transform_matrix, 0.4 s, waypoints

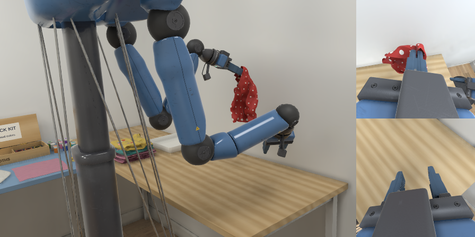R 520 -116 979, 30 64 -71, 90 -43 0, 51. L 560 134 1258, 85 -15 -50, -18 -98 0, 2. Base. Camera -304 -1041 1368, 42 88 -20, 89 -44 -7
right matrix: 0.305 0.903 0.304 0.520 0.640 -0.430 0.636 -0.116 0.705 0.000 -0.709 0.979; gripper: 0.051
left matrix: 0.488 -0.178 0.854 0.560 -0.092 -0.984 -0.152 0.134 0.868 -0.005 -0.497 1.258; gripper: 0.002
base: 0.000 0.000 0.000

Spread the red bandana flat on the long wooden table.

right matrix: 0.306 0.902 0.304 0.521 0.638 -0.431 0.638 -0.115 0.706 -0.001 -0.708 0.980
left matrix: 0.491 -0.178 0.853 0.560 -0.093 -0.984 -0.152 0.135 0.866 -0.004 -0.499 1.276; gripper: 0.000
